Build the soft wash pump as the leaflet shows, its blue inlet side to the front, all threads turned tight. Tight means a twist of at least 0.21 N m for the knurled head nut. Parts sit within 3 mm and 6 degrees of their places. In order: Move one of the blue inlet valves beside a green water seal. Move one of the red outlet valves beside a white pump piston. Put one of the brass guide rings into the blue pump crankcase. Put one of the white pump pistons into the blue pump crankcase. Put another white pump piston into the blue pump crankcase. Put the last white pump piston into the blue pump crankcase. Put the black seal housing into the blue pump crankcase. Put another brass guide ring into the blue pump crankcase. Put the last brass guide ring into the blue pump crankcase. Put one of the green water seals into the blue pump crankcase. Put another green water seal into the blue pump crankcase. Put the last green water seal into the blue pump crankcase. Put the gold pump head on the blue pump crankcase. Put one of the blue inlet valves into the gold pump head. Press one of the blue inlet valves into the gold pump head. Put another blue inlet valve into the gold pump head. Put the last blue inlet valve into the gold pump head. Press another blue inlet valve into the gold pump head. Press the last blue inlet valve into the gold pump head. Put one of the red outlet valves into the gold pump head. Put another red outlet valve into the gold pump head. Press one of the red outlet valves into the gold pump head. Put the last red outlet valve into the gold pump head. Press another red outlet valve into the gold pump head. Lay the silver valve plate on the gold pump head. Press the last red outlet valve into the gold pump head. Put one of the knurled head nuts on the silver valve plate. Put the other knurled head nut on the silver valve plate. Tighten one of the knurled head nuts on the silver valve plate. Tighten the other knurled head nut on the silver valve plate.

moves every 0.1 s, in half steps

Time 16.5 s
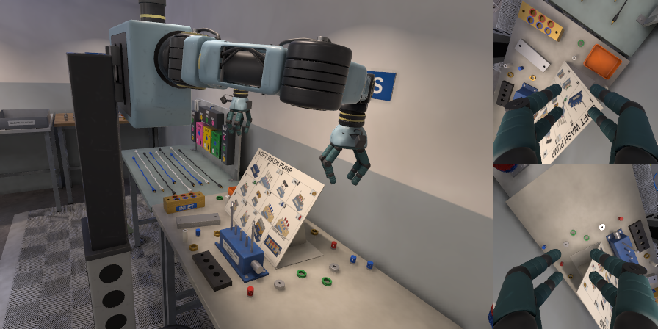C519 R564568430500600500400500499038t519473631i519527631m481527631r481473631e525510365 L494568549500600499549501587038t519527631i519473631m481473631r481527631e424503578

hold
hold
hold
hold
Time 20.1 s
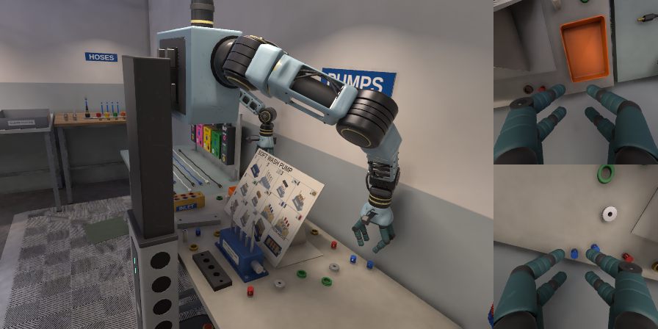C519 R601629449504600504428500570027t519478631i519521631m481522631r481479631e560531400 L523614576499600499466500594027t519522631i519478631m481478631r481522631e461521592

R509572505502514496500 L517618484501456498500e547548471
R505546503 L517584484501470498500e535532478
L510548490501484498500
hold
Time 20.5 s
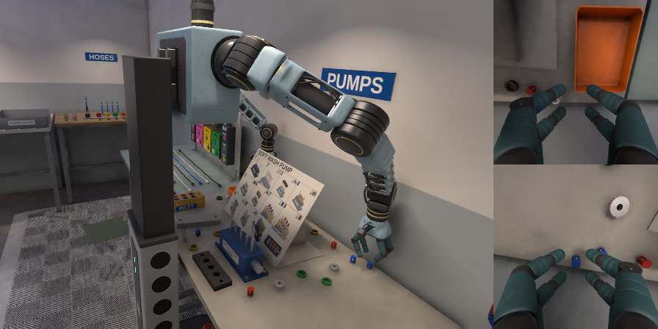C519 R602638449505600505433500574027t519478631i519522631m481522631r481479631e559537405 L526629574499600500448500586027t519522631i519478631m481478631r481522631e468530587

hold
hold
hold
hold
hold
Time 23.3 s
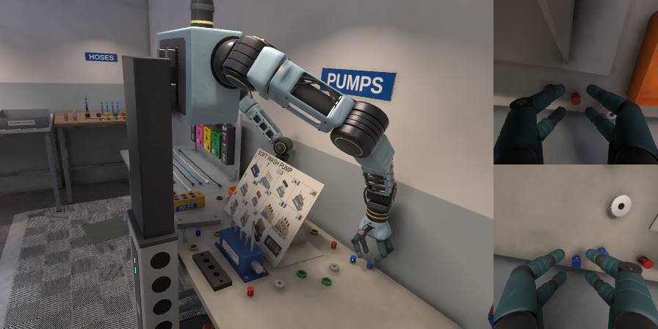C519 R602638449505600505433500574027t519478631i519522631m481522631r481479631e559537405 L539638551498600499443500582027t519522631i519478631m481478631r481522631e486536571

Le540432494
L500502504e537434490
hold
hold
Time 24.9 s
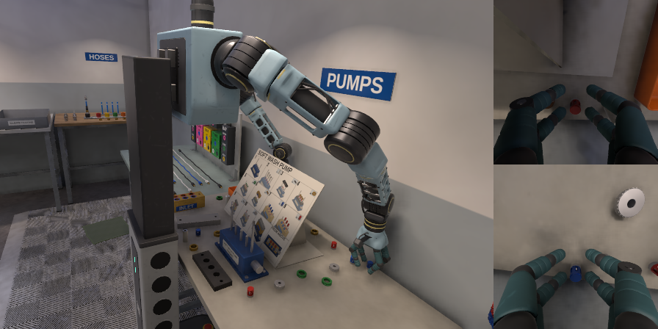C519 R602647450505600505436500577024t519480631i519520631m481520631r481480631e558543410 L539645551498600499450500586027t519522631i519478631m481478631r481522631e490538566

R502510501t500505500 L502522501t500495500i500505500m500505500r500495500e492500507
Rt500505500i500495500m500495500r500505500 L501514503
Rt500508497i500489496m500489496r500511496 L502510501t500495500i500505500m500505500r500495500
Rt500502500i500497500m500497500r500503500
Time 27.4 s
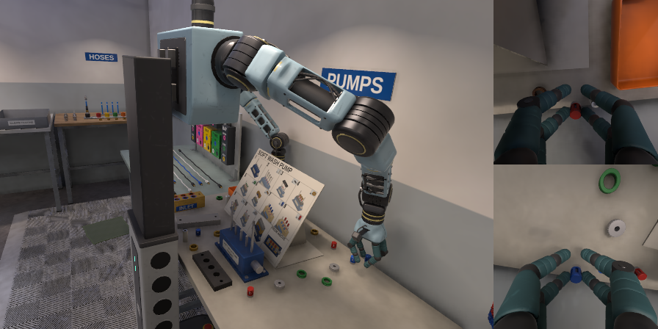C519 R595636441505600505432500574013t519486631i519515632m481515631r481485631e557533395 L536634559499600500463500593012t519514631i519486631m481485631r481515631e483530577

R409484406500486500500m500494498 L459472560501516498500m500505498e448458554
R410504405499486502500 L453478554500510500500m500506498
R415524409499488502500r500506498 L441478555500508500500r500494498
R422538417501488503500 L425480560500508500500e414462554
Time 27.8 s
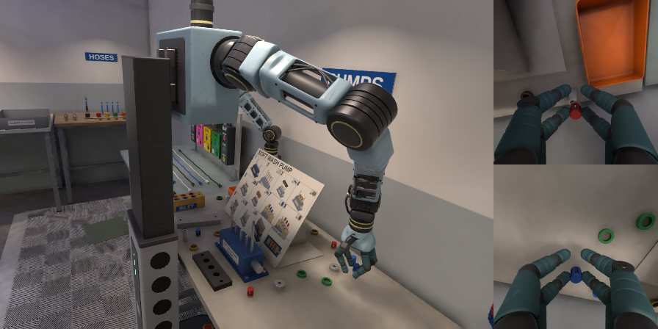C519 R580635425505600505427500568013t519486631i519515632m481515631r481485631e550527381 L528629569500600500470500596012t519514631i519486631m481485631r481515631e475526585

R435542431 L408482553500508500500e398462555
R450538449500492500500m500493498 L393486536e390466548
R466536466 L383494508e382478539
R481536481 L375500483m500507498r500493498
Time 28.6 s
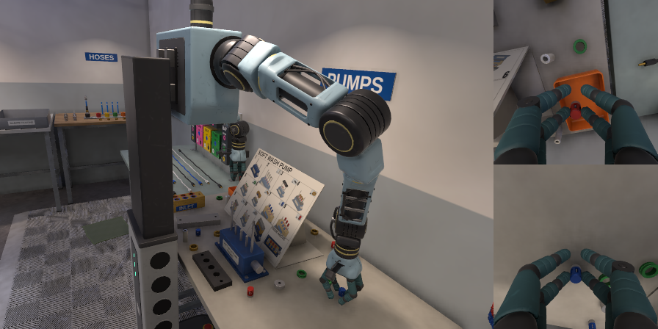C519 R570646415504600505423500564013t519486631i519515632m481515631r481485631e548529380 L491627567500600500472500596012t519514631i519486631m481485631r481515631e442524594

R500512500m500492497 L394512418500490500500e420504493
L400524419499490502500e430512490
Rt500492500i500508500m500501498r500499498 L415540425499492502500m500508497r500492497
Rm500503498r500497498 L435560438
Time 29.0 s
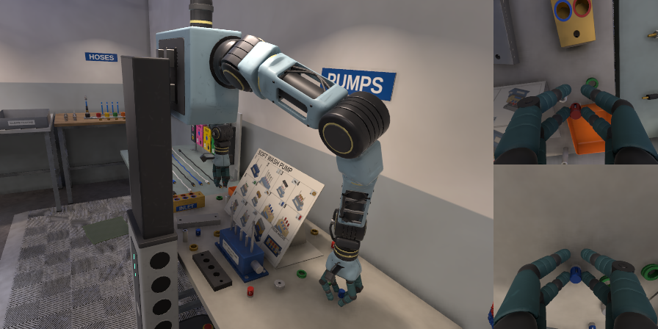C519 R570647415505600505423500564015t519484631i519516632m481515631r481485631e548530380 L475630554499600500467500594012t519514631i519486631m481485631r481515631e433528592

Rm500504498r500497498 L457570454499498502500e491536486
Rm500504499r500496499 L474568468e494534486
R500502500m500504501r500496501 L483560482e489526487
R498500499m500504502r500496502 L490550490e490518490
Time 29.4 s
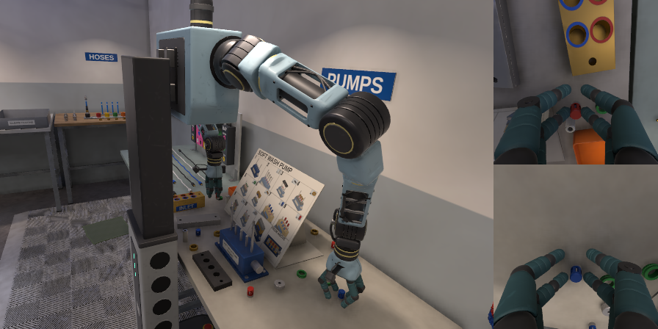C519 R571647415504600505423500564028t519478631i519522632m481519629r481481629e548530380 L469640548499600500466500594012t519514631i519486631m481485631r481515631e434536589

R498494499 L493542496r500492497
R498484499 L496534498500500500500m500509497
R501470498 L498526499
R501454498 L500520500r500491497
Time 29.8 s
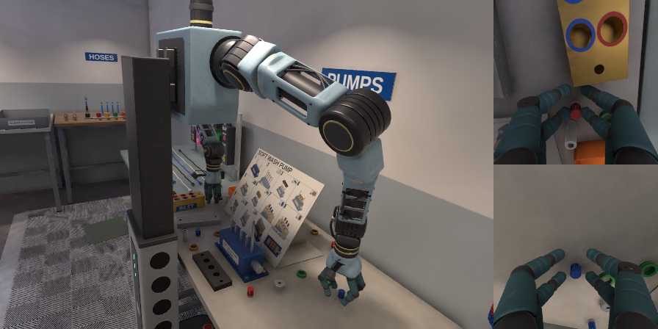C519 R570645415505600505423500564028t519478631i519522632m481522631r481478631e547528379 L469646547498600499466500594012t519514631i519486631m481485631r481515631e434540587

R500456500
R498470499
L498506499t500508500i500492500m500500498r500500498
Lm500499498r500502498
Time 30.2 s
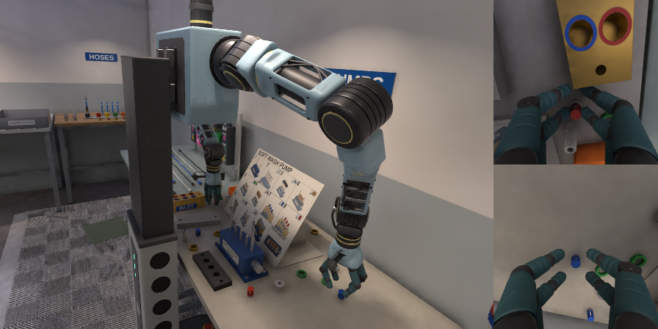C519 R570638415505600505423500564028t519478631i519522632m481522631r481478631e546524376 L469647547498600499466500594014t519516631i519485631m481485631r481515631e435541587

Lm500498498r500503498
Lm500497499r500503499
Lm500496500r500504500
Lm500495501r500504501
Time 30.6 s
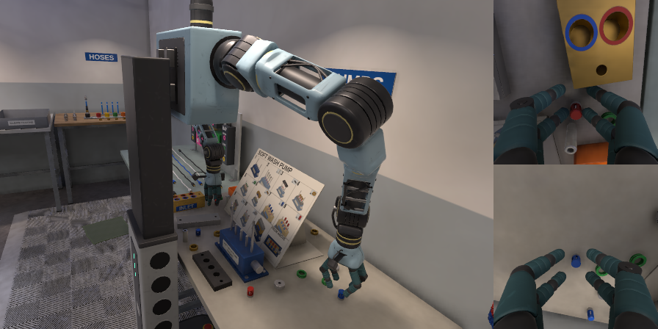C519 R570638415504600505423500564028t519478631i519522632m481522631r481478631e546524376 L469647547498600499466500594027t519522631i519478631m481482629r481518629e435541587

hold
L499502502m500497501r500502501
hold
Lr500501501
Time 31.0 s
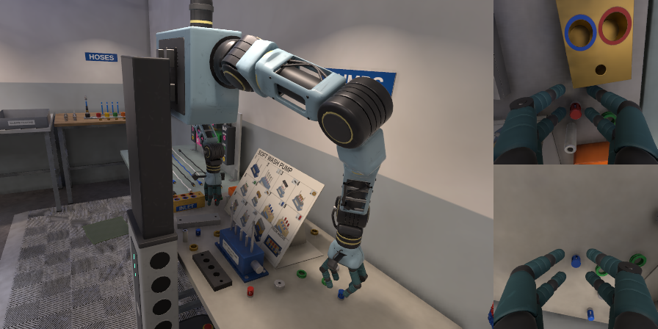C519 R570638415504600505423500564028t519478631i519522632m481522631r481478631e546524376 L469647548498600499466500594027t519522631i519478631m481478631r481521631e435541587

L498496499
L498484499
L498468499
L499454502
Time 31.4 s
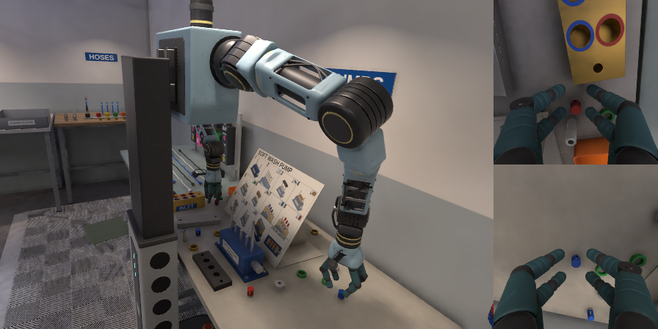C519 R570638415504600505423500564028t519478631i519522632m481522631r481478631e546524376 L469643547498600499466500594027t519522631i519478631m481478631r481522631e434539588

L500456500
hold
L498490499
hold
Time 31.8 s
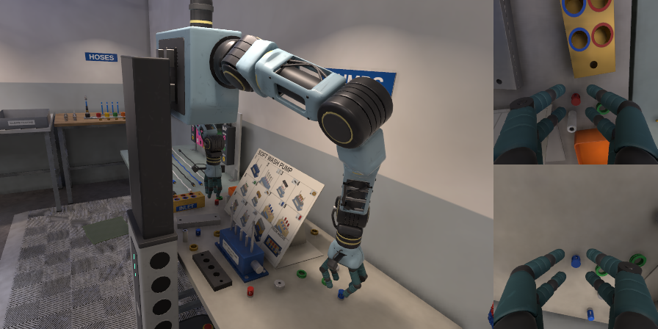C519 R570638415504600505423500564028t519478631i519522632m481522631r481478631e546524376 L469638547498600499466500594027t519522631i519478631m481478631r481522631e431536589

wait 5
R498504499 L497506501
hold
hold
L498504499
hold
hold
R511502517 L503486506
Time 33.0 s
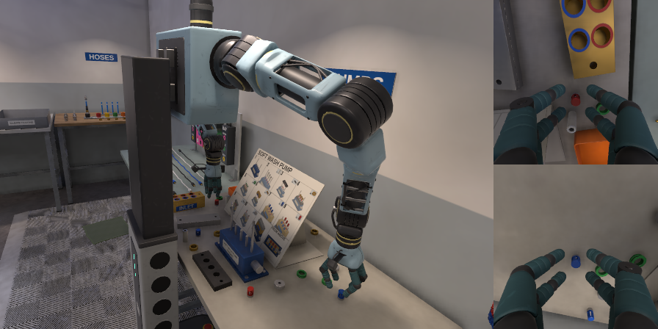C519 R570638415504600505423500564028t519478631i519522632m481522631r481478631e546524376 L468638547498600499466500594027t519522631i519478631m481478631r481522631e431536589

R527502539499502502500t500501500i500498499 L510468515
R546502567t500506498i500490497m500491498r500509498 L523456528500498500500
R559502593497504501500t500503500i500497500m500497500r500503500e537512545 L539454541500496500500
R561500612t500508498i500488497m500489497r500511497 L560468557500494500500
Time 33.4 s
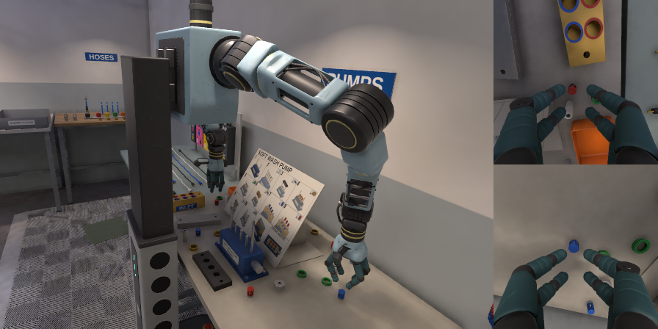C519 R576638424504600504424500565019t519481630i519517630m481518630r481482630e550528381 L472632551498600500465500594027t519522631i519478631m481478631r481522631e429532590

R556498625t500499501i500501501m500501501r500499501 L579482569501492498500e513468514
R543498632500502500500i500503501 L591496576501490498500e527478512
R529498636t500497501 L597500577501490498500e536486510
R515502637 L602502573501488498500e546492507
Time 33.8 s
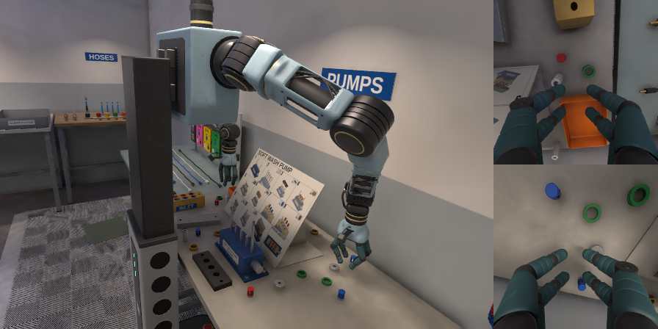C519 R584638445503600504425500566020t519481631i519518631m481518631r481482631e557534394 L486629563499600500461500592027t519522631i519478631m481478631r481522631e434530592

R507504640500500500500 L606502568501486498500
R496508639 L612504562501482498500
R486512636 L617506556501480498500
R475514627499500502500 L620508543501478498500
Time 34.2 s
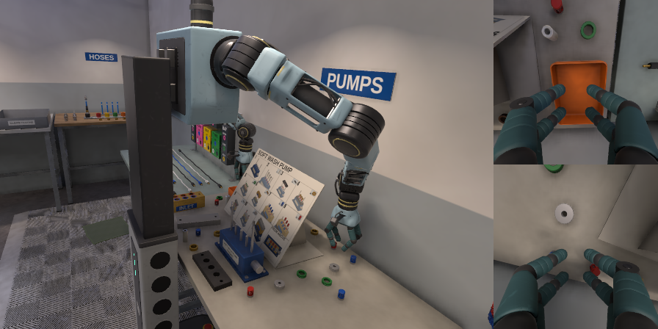C519 R584639468503600503425500566022t519481631i519519631m481518631r481481631e560539411 L504630574499600500452500588027t519522631i519478631m481478631r481522631e445533591

R468514619 L618510529502476496500
R459514610497498501500 L610514502502478496500
R457514602 L599518476503480495500
R456514595497498501500e495502577 L584520454505484496500
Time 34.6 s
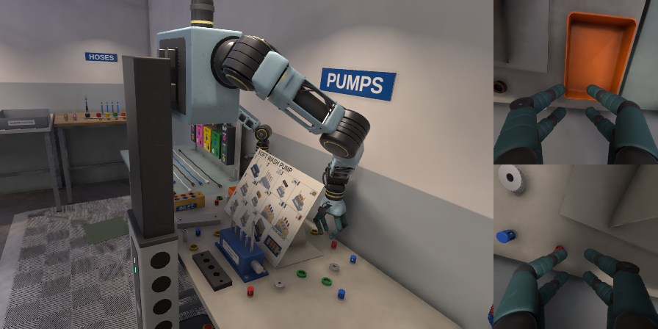C519 R578641486502600502424500566022t519481631i519519631m481518631r481481631e559544426 L522631576500600500442500581027t519522631i519478631m481478631r481522631e459538586

R461512586498498504500 L569522444505486496500e562508472
R468510576498498504500 L554520445504490497500
R474508561 L541516454501492498500
R484506539499498502500 L526510468
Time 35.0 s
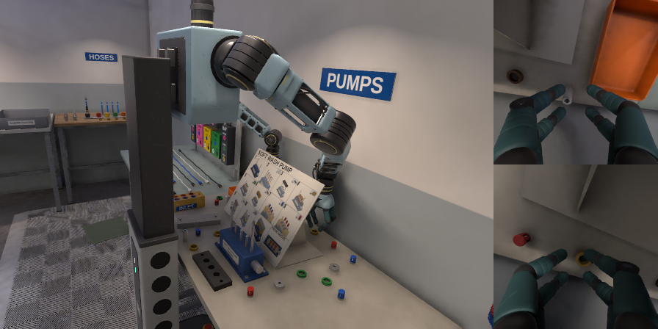C519 R573642499500600500424500565022t519481631i519519631m481519631r481481631e555547439 L532634568501600501436500577027t519522631i519478631m481478631r481522631e469541581

hold
hold
hold
hold
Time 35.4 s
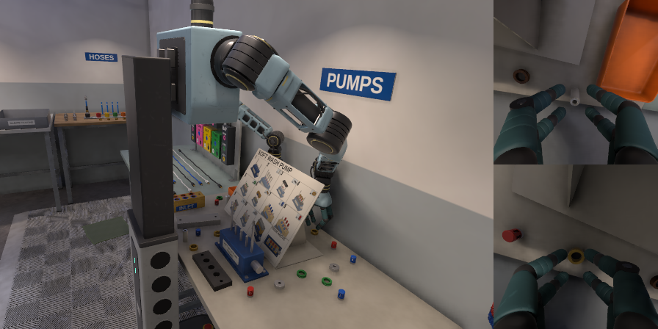C519 R571642502500600500423500564022t519481631i519519631m481519631r481481631e554547441 L534635566502600501436500577027t519522631i519478631m481478631r481522631e470542579

hold
hold
R501504503
R503504504 L501502498
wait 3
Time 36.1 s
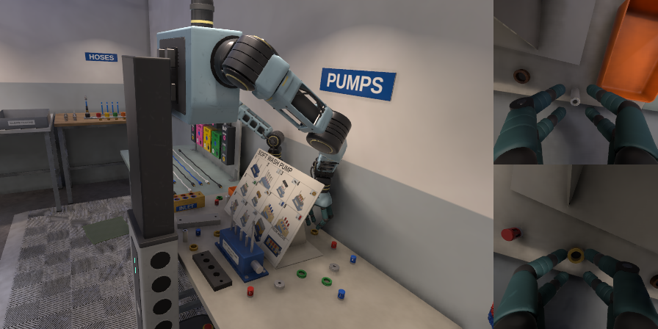C519 R572642502500600500423500564022t519481631i519519631m481519631r481481631e554547442 L534635566502600501436500577027t519522631i519478631m481478631r481522631e470542579

hold
Re521470500
Re528454511
Re531442519
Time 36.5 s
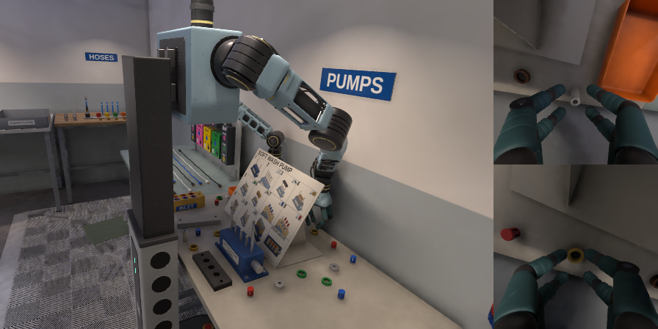C519 R572642502500600500423500564022t519481631i519519631m481519631r481481631e555545443 L534635566502600501436500577027t519522631i519478631m481478631r481522631e470542579

Re529438527 L502502501
Re525436529
Re521434534
hold
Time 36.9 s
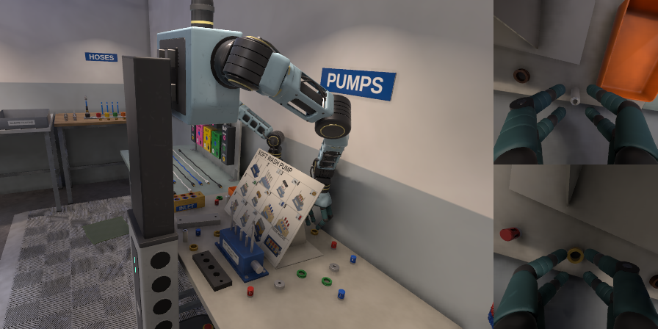C519 R572642502500600500423500564022t519481631i519519631m481519631r481481631e557538448 L534635566502600501436500577027t519522631i519478631m481478631r481522631e470542579

hold
hold
hold
hold
R502518501
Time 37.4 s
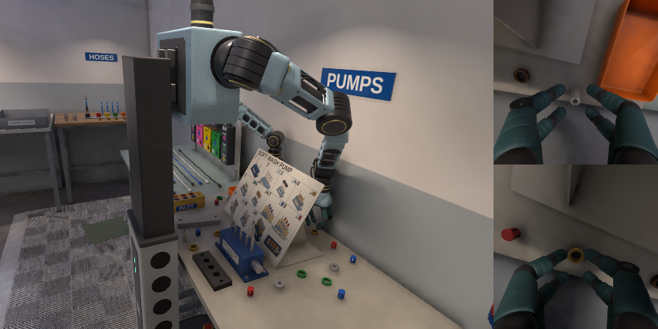C519 R572642502500600500423500564022t519481631i519519631m481519631r481481631e558536450 L534635566502600501436500577027t519522631i519478631m481478631r481522631e470542579

R500534500
R500546500
R500548500
R502536501
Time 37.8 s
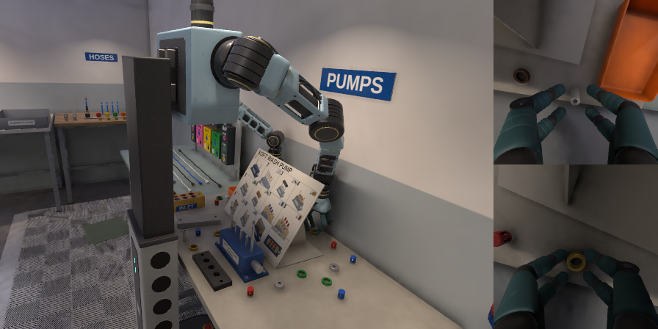C519 R572649502499600500423499564022t519481631i519519631m481519631r481481631e554541452 L534635566502600501436500577027t519522631i519478631m481478631r481522631e470542579

hold
hold
R502506501
hold
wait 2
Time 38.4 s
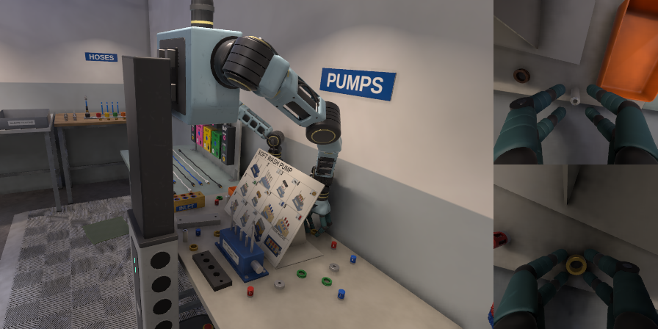C519 R572650502500600500423500564022t519481631i519519631m481519631r481481631e552543452 L534635566502600501436500577027t519522631i519478631m481478631r481522631e470542579

hold
R503506504
hold
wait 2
R504508502 L499512497
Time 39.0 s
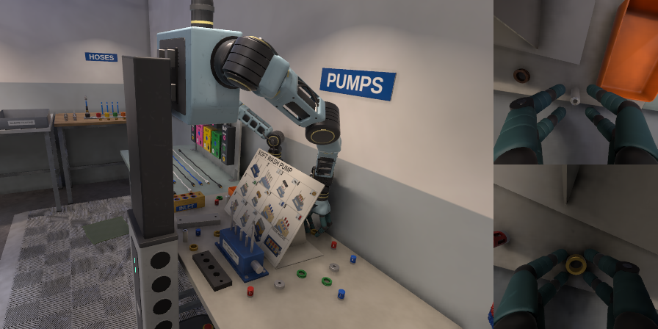C519 R572650502500600500423500564022t519481631i519519631m481519631r481481631e552544453 L534635566502600501436500577027t519522631i519478631m481478631r481522631e470542579

R504510502t500505500i500495500m500495500r500505500 L499524497
R502510501 L499532497
R502510501t500505500i500494500m500495500r500505500 L501534498
Rt500505500i500495500m500495500r500505500 L501534498
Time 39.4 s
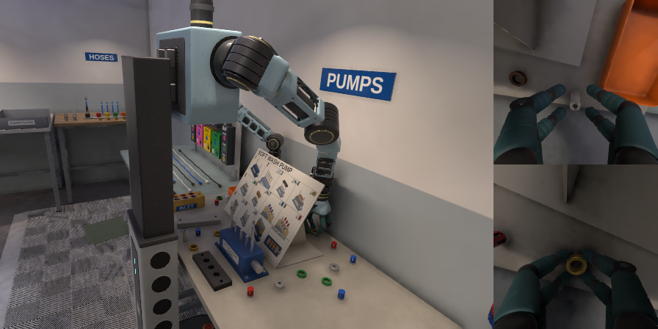C519 R572650502500600500423500564013t519486631i519515631m481515631r481485631e552544453 L534638566502600501436500577027t519522631i519478631m481478631r481522631e471544578

Rt500502499i500496499m500496499r500504499 L501534498
Rt500502499i500496499m500496499r500504499 L503528499
Rt500502499i500496499m500496499r500503499 L503520499t500495500i500506500m500504501r500495500
R502504501 L503512499
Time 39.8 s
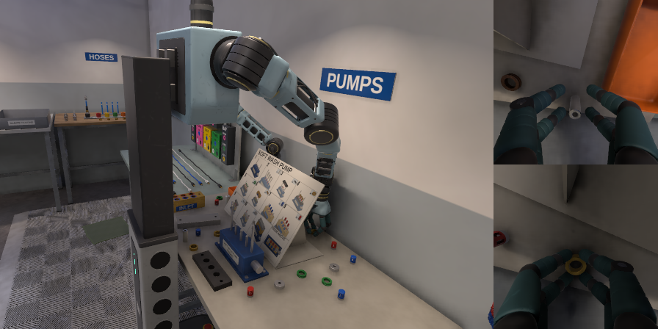C519 R572650502500600500423500564007t519488630i519512631m481511631r481489630e552544453 L534643566502600501436500577026t519521631i519479631m481478631r481521631e472546575

R502496501 L501508498t500495500m500504500r500495500
R502486501e530466482 Lt500495500i500504500m500506500r500495500
R502476501e536460476 Lt500493498i500511496m500511496r500489496
R502468501e537458472 Lt500498500i500502500m500504500r500497500
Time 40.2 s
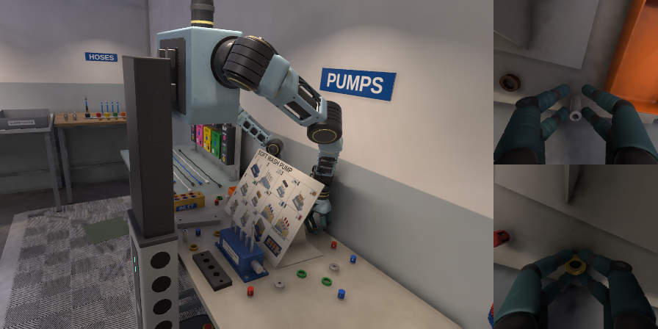C519 R572648502500600500423500564006t519489630i519511631m481510631r481489630e554542451 L534644565502600501436500577012t519514631i519486631m481484631r481515631e473546575

R502466501e537456472 Lt500494497i500511495m500511495r500488495
R501474503 L502498501t500489495i500517491m500520490r500479490
L502490501t500502501i500497501m500501500r500499500
L502480501t500505503m500501501
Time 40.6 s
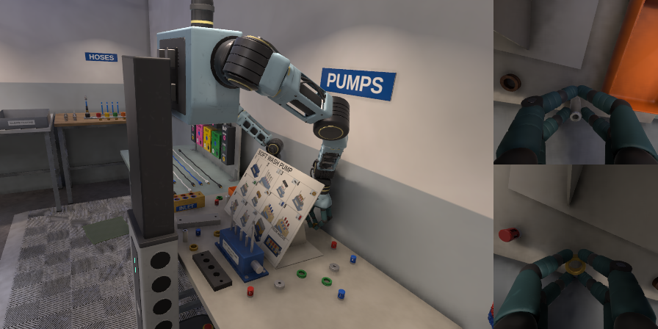C519 R572643502500600500423500564005t519489630i519511631m481510631r481489630e557539449 L534643566502600501436500577000t519508628i519495627m481486630r481514631e472546575

L501474498
L501470498
L500470500r500498500
L500478500m500503499
